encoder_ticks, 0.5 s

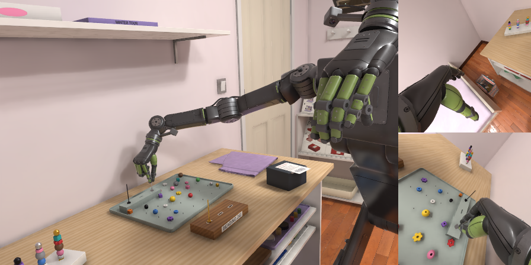R joints 49 58 -35 35 97 -67 -59, 513 -579 78, -4 10 -99, 94 35 0, 0, tips 15 37 124, 17 51 125, 7 43 71, -10 40 64, -21 39 58. L joints 81 42 -41 105 60 -110 43, 509 227 403, 0 0 -100, -100 0 0, 96, tips 15 12 123, 21 -106 124, 4 -106 125, -13 -107 122, -28 -104 102. Torso joints 442. Base. Camera 934 502 511, -51 -83 -22, -84 53 -7
2605,2703,1655,2447,3157,1289,1376,0,15,37,124,17,51,125,7,43,71,-10,40,64,-21,39,58,2969,2523,1585,3240,2734,795,2537,96,15,12,123,21,-106,124,4,-106,125,-13,-107,122,-28,-104,102,442,0,0,2048

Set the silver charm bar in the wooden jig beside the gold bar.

2621,2729,1607,2477,3191,1292,1399,0,15,42,123,17,50,125,7,43,71,-10,41,63,-21,39,58,2968,2523,1585,3241,2734,796,2537,96,15,12,123,21,-106,124,4,-106,125,-13,-107,122,-28,-104,102,442,0,0,2048
